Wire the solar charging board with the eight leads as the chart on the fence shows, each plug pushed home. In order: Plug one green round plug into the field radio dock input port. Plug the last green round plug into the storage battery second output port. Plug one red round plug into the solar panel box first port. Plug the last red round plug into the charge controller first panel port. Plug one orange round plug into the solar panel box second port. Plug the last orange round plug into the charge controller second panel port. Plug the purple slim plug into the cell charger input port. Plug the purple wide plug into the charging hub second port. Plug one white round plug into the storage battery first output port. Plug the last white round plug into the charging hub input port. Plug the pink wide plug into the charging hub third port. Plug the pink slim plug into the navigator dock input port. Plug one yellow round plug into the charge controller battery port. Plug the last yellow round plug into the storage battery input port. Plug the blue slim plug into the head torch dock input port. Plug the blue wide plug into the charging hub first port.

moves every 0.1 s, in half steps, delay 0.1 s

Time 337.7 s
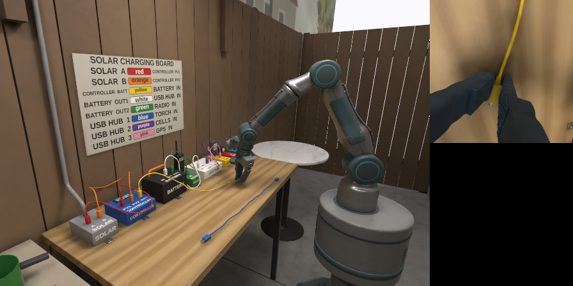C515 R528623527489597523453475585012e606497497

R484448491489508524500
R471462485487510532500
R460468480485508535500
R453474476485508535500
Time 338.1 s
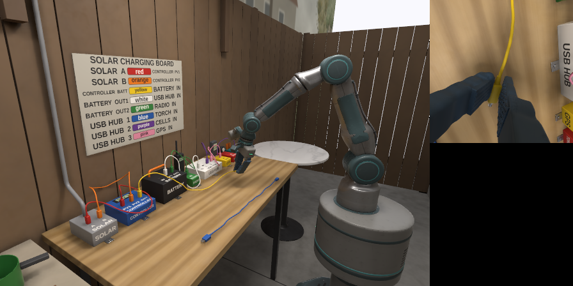C515 R525611526480596519459474587012e615493496

R447476474485508535500
R442476471485510535500
R440476470487510536500
R437474467489510536500
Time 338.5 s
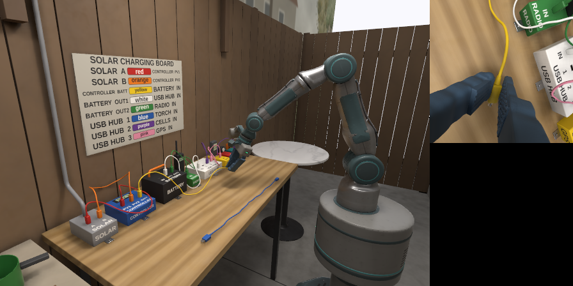C515 R513606521455589512473474593012e617492495

R433474466489510536500
R429474465491512537500
R429472465493514538500
R428470462495514538500
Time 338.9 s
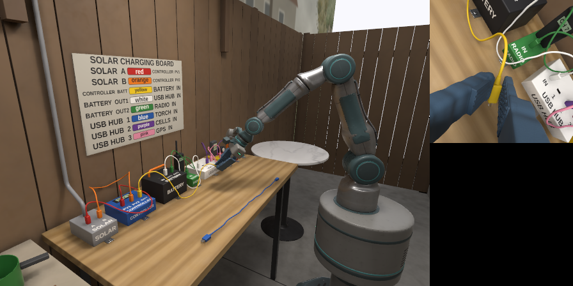C515 R499601515435576511487475596012e615493494

R426468462498516537500
R424470461498518535500
R423468463499518533500
R425468465501520534500
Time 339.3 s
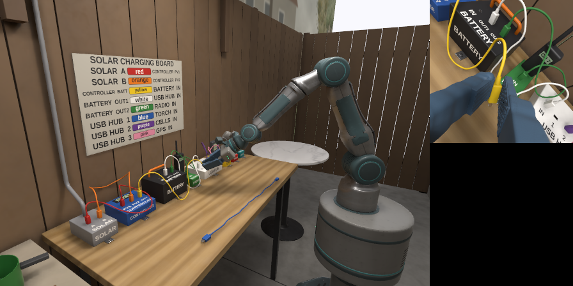C515 R484596508420557518505476597012e607496491

R429468467501522534500
R432472468503522532500
R434472470504524530500
R437472473502526530500
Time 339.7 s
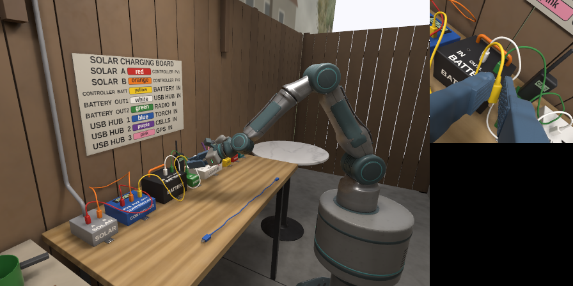C515 R468590501413539531524478594011e596502485

R441472472502526530500
R445474474502526528500
R448476477502528528500
R452478480500528527500
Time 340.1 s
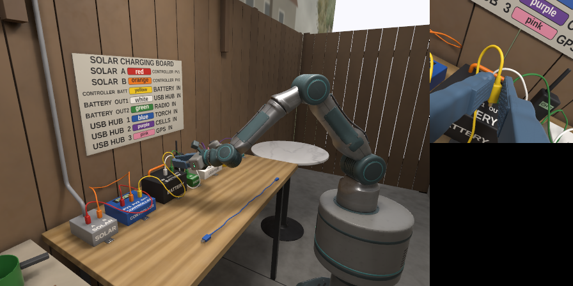C515 R457586497414523546543482589011e584512477

R458482481498528527500
R461492484497528524500
R464508489496528522500
R469540499497526516500
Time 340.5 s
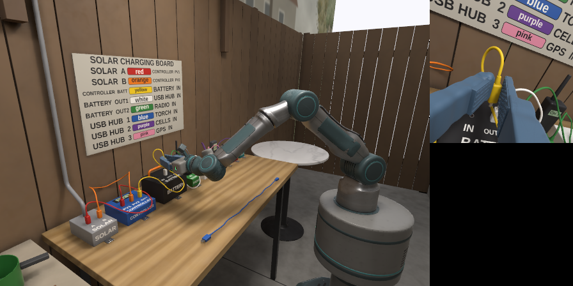C515 R446583493424507565565494576011e573526469

R477564508499522510500
R490550507
R499518504
hold
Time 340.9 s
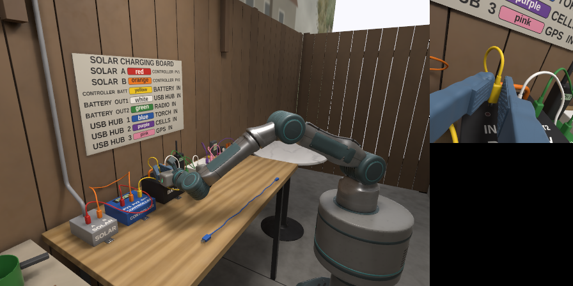C515 R440594493435502576576500565011e562543464

hold
R502504501
R504508501500502500500
R504508501
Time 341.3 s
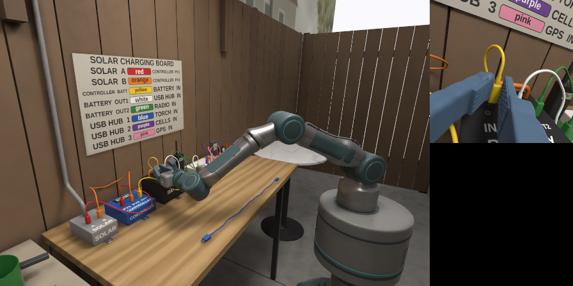C515 R441594493434502575576500566011e562543465

R504506501
R504504501
R504506501
R502510501
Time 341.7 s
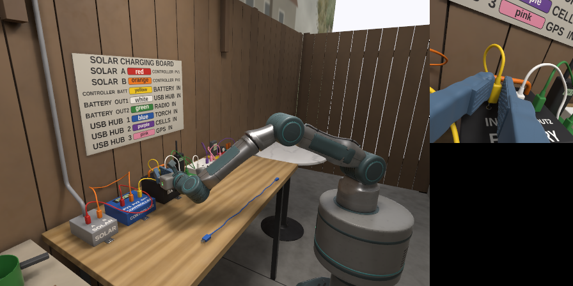C515 R441596493435502576576500565011e562544464

R502516501
R503524503
R501530502
R501536502
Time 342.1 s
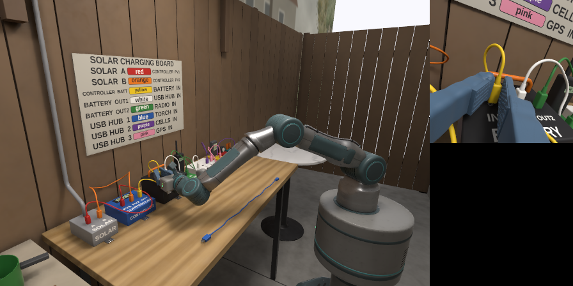C515 R441597493435501576576501565011e561546464

R501538502
R501536502
R501534504
R501522504
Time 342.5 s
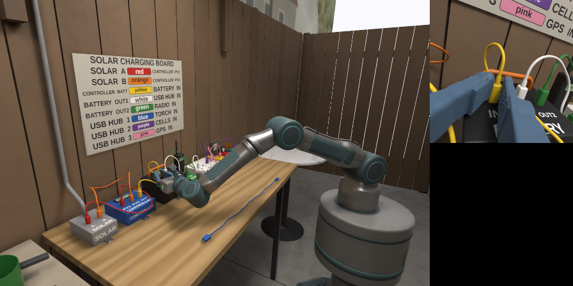C515 R441598493435500576576501565011e560548464

R501506504
R501500504
R503494505
hold
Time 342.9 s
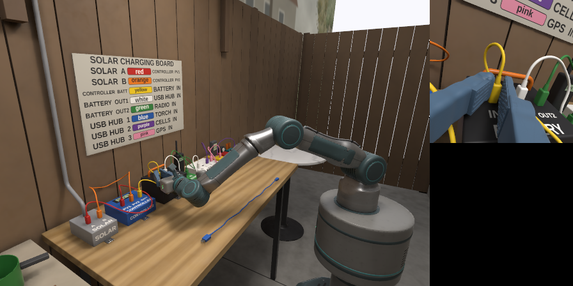C515 R441598493435501576576500565011e561547464

hold
R503494503499500502510
R503494503499500502506
hold
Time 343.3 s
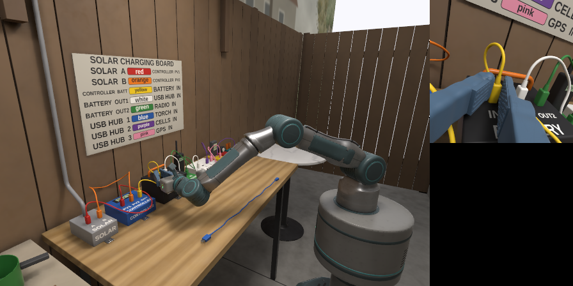C515 R441598493435502576576500565011e561546464

R503494503500500500500
R504494499
R512492493
R521488485
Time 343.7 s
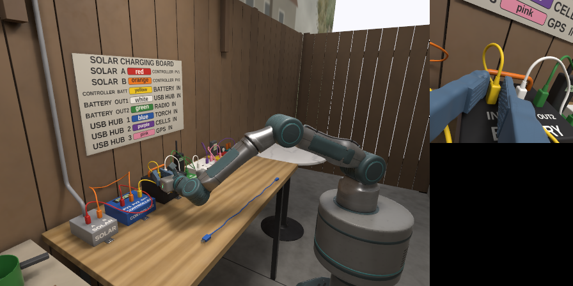C515 R441598493435502576576500565018e561545464

R531480474
R537468465500498500500
R543446467501490496500
R547430476503482490505
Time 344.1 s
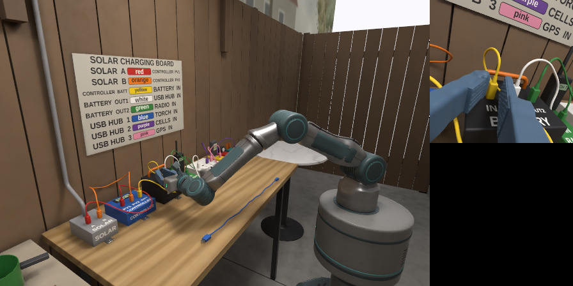C515 R446595488434502575575500566018e565540462

R551440488503474484500
R554466493502470480500
R554490499502470478500
R556502500501470475500
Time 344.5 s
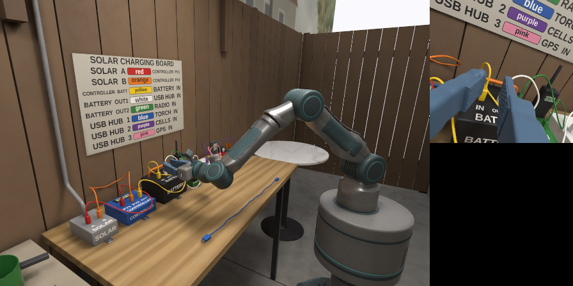C515 R455584485423508563563492577023e578520465

R562508503501472475500
R565506505499472475500
R570510504499472475500
R572510504499472475500
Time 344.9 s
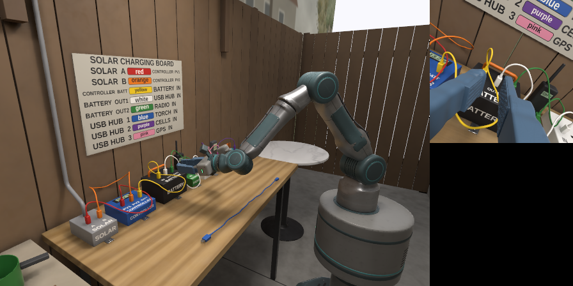C515 R467586485414522546543482589023e591507472

R576510504497472474500
R580510505497472474500
R584510504498472472500
R588512505500472473500
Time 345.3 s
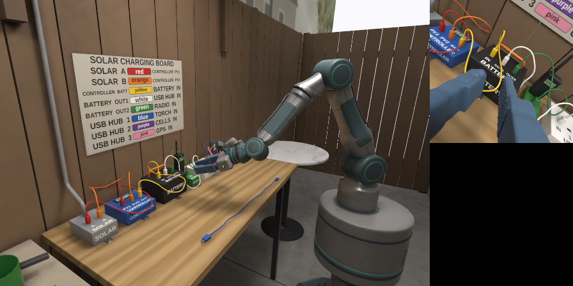C515 R482588485412538528520478595023e606497479

R588512505500474473500
R592514506500474471500
R592512506503476470500
R592512506505476470500
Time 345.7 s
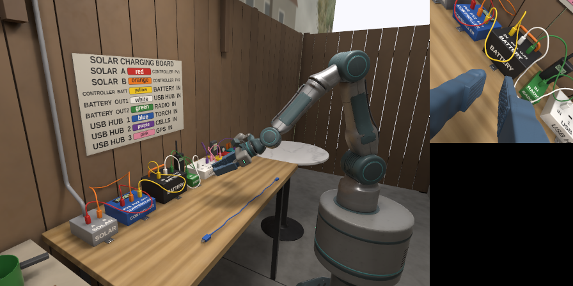C515 R497591485416552513500477597023e623490485

R590512506507476471500
R588512507507478469500
R585510508509478469500
R583512510513480468500
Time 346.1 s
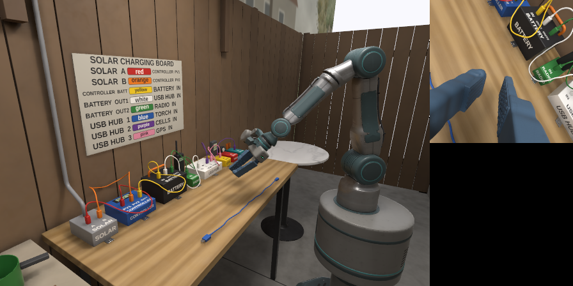C515 R518594486429571500476476594023e637487487

R578512512515480469500
R573510513517482470500
R568508509517482472500
R562506508519482472500
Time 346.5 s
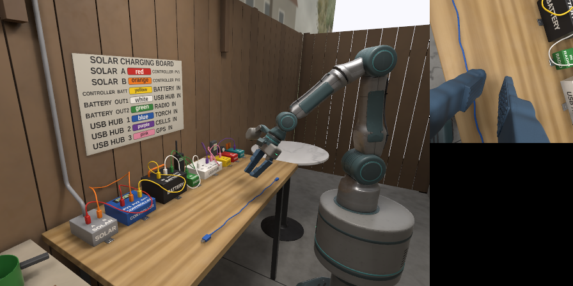C515 R532596488444583498459475588023e646486487

R557506506521482473500
R552504507521482471500
R546504507521482473500
R538502505522482473500
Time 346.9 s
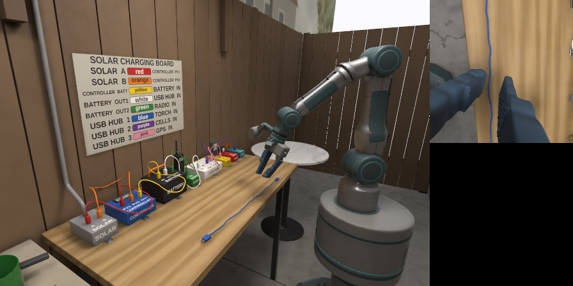C515 R546598489464593505442473577023e650486487

R530502505524484474500
R522500504522484475500
R514500502513490485500
R506498500506496495500
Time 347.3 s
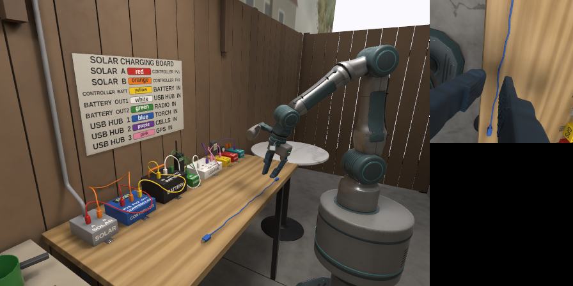C515 R552599490478596515430474566023e646486487

hold
hold
R502498501 B500499500
B501493500
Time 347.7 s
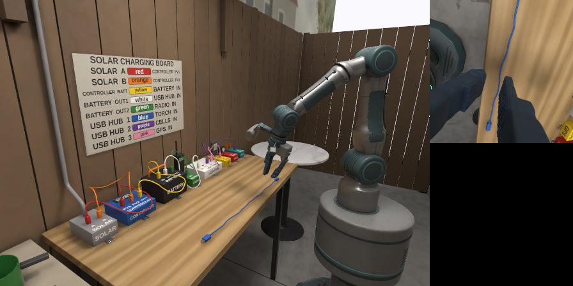C515 R553599490482597518426475563023e645486487

B503481500
B506466500
B508453500
B510444500
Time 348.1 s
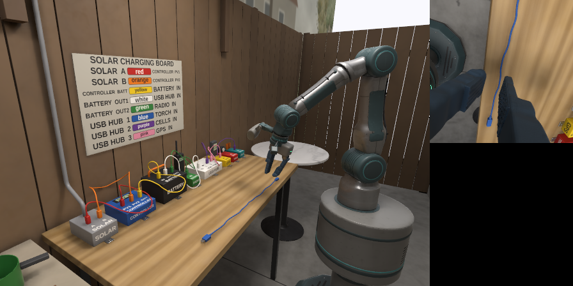C515 R556600494482597518426475563023e649486493

B511438500
B511436500
B510437500
B510443500
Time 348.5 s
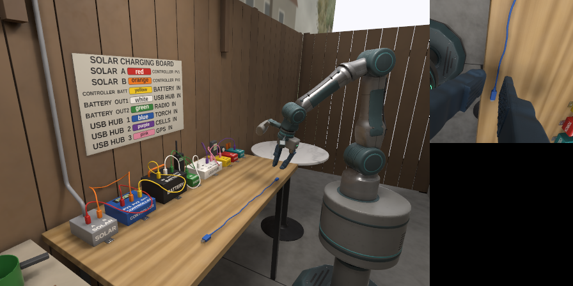C515 R570599517482597518426475563023e662486513

B509451500
B506462500
B504476500
B502490500
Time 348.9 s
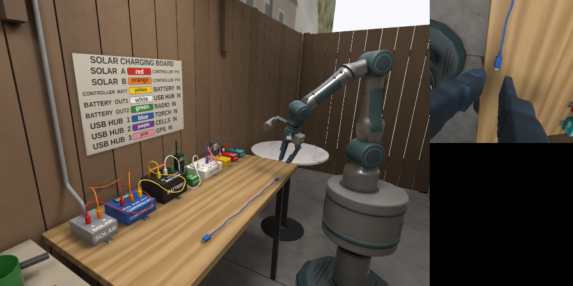C515 R582599535482597518426475563023e673486531

hold
hold
hold
hold
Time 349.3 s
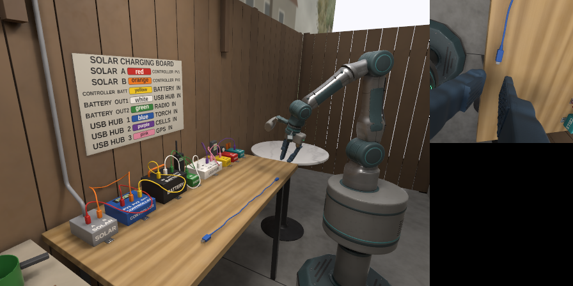C515 R583599537482597518426475563023e675486533

R485534500500496500500
R468570497502494499500
R456592495503492497500
R459586492502492499500
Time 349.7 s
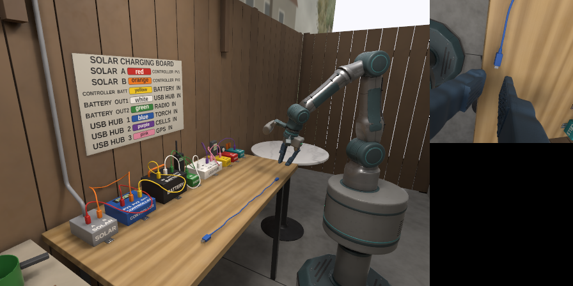C515 R580606537482597518425475561023e667487533

R475570493
R490554493
R499536496499498502500
R502524499
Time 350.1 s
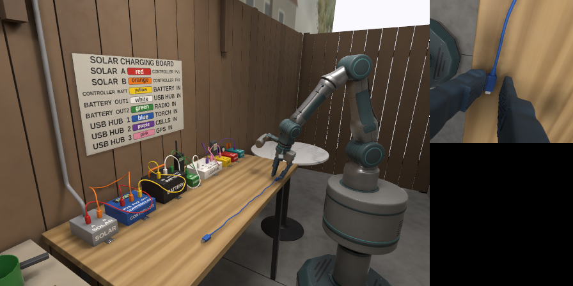C515 R573622536483597519422475558023e650491531

R502514501
R502508501
R502504499
R502506501
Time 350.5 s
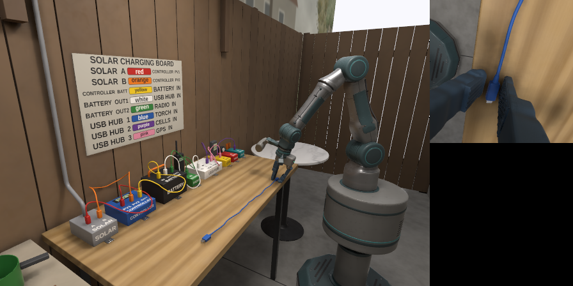C515 R573626535482597518422475557022e647492530

R500506500500500500478
hold
hold
hold
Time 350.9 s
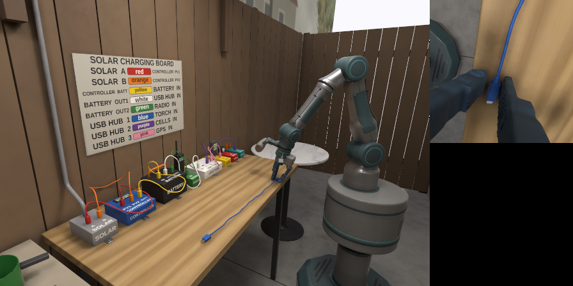C515 R573626535483597517422476557022e647492530

hold
hold
hold
hold
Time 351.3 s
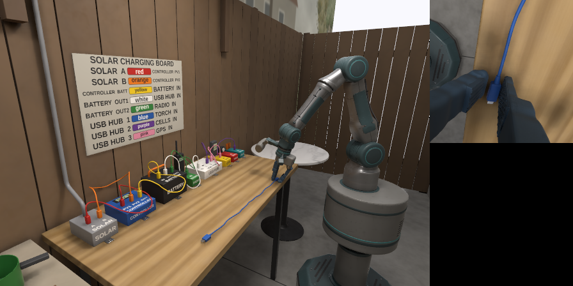C515 R573626535483597517422476557013e647492530

hold
hold
R501486502
R501470502
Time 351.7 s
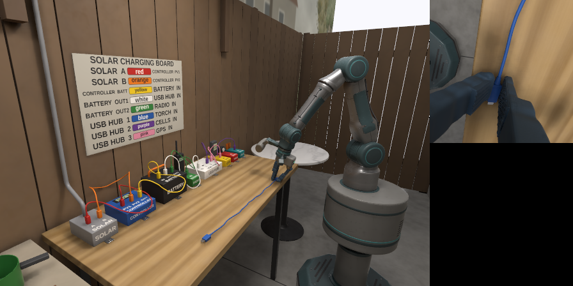C515 R573626535482597518422475557012e647492530

R502446501
R502432501499502502500
R499436502494508513500
R496450507488514521500
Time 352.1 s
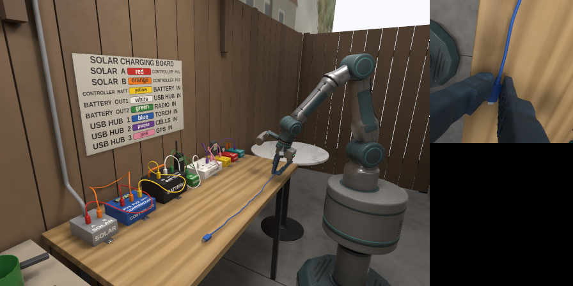C515 R573617535482597518422475558012e654490531

R494464515482520526500
R489474522480522525500
R486482527483524524500
R485486529484526525500
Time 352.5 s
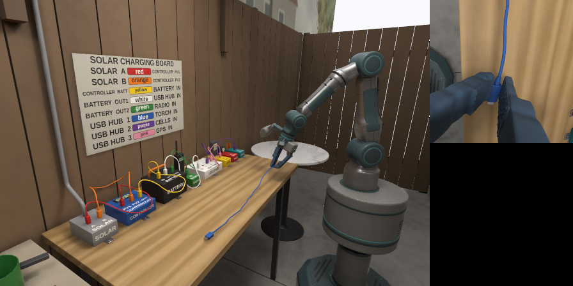C515 R571610538468594511435470570012e665487533

R487488532484526525500
R485488531484526525500
R484488535484526525500
R483490537486528525500
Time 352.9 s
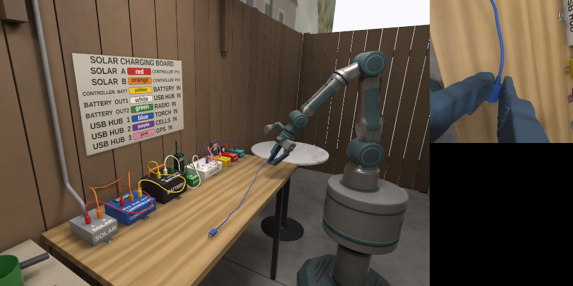C515 R567607545452588507457470585012e669487535

R484488539486528525500
R484486539488526526500
R483486543489526524500
R483486545491528524500
